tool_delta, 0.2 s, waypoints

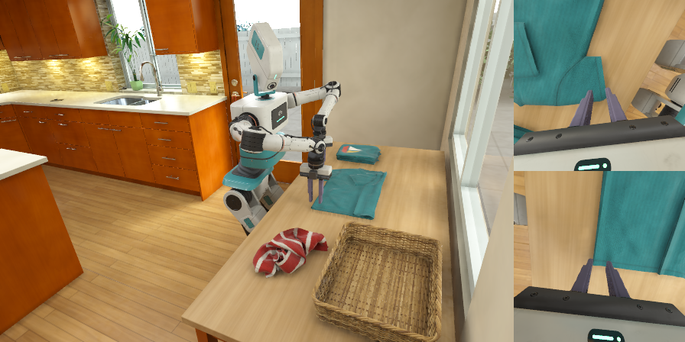R 209 731 1229, 0 100 1, 89 0 -45, 32. L 285 730 1577, -1 100 -1, -100 -1 -8, 30. Base. Camera 1558, -3 42 91, 100 8 0

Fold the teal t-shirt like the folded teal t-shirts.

R500500504500499500500 L500500504 B499500500
